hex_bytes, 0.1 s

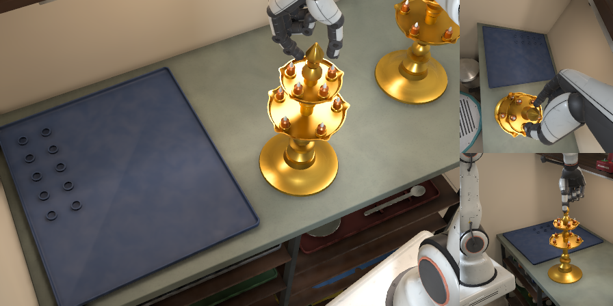R 146 818 791, 33 94 -10, -90 34 28, 24, tips 21 35 177, 22 99 178, 9 61 105, -14 57 94, -31 56 84. Base. Camera 1182, 0 82 57, 100 1 0

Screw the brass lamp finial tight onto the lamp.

8067FD8028167425F6D3C800800800800800800800800800800800800800800800800800800
